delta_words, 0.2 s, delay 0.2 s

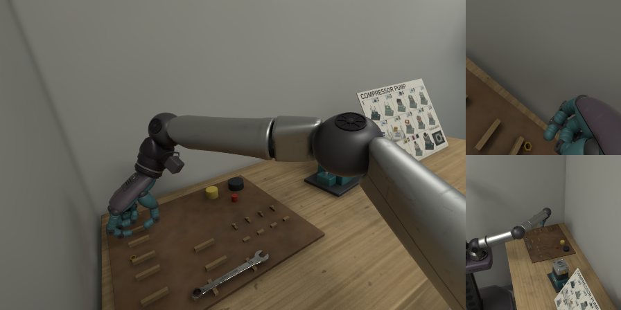R -240 340 394, 0 100 0, -83 0 -56, 12, tips 18 28 106, 17 66 108, 6 44 74, -10 40 66, -21 39 60. Base. Camera 417, -3 40 92, 100 9 0

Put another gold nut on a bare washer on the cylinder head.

R left 11 down 17 near 5 ccw 12 open 1t500499501i500500500m500500500r500500500l500500500 B500500500
